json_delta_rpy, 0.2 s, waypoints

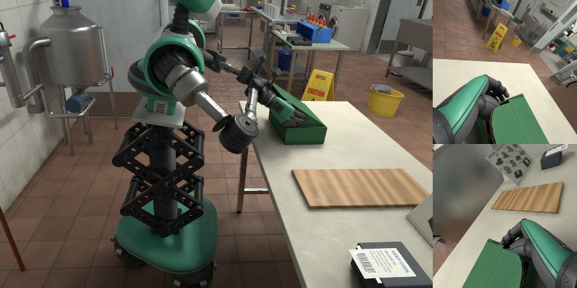R 541 -68 911, 79 41 -46, 33 -91 -24, 0, tips 15 39 124, 19 52 125, 4 55 125, -12 55 121, -27 51 109. L 516 173 908, 84 -27 -46, -17 -95 25, 22, tips 15 -28 124, 21 -66 125, 4 -65 125, -12 -66 121, -27 -69 109. Base. Camera 158 -1189 1402, 4 87 -49, 100 -2 3

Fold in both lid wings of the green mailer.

{"right": {"position": {"x": 1.3, "y": 1.5, "z": -3.4}, "rotation": {"roll": -0.1, "pitch": 0.8, "yaw": 0.6}, "thumb": {"thumb_x": 4.0, "thumb_y": 20.0, "thumb_z": -8.0}, "index": {"index_x": 0.2, "index_y": -13.7, "index_z": -5.8}, "middle": {"middle_x": 0.4, "middle_y": -5.8, "middle_z": -2.5}, "ring": {"ring_x": -1.0, "ring_y": 0.0, "ring_z": 0.0}, "little": {"little_x": 0.1, "little_y": -0.4, "little_z": -0.1}}, "left": {"position": {"x": -30.0, "y": -0.4, "z": 18.0}, "rotation": {"roll": 2.6, "pitch": 1.8, "yaw": -2.0}, "grip": 0.28, "thumb": {"thumb_x": 0.0, "thumb_y": 4.0, "thumb_z": 0.0}, "index": {"index_x": 0.0, "index_y": -4.0, "index_z": 0.0}, "middle": {"middle_x": 0.0, "middle_y": -4.0, "middle_z": 0.0}, "ring": {"ring_x": 0.0, "ring_y": -4.0, "ring_z": 0.0}, "little": {"little_x": 0.0, "little_y": -4.0, "little_z": 0.0}}}
